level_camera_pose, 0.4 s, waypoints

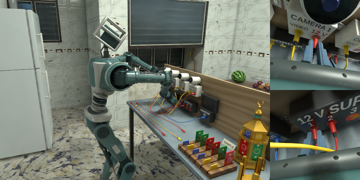R 381 587 1556, 70 60 39, 36 17 -92, 11. L 332 441 1674, 78 60 19, 35 -16 -92, 11. Base. Camera 663, 0 29 96, 100 0 0
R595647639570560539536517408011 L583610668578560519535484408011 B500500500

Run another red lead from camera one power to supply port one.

R599646640571558539536518408000 L586610671578559520535484408000
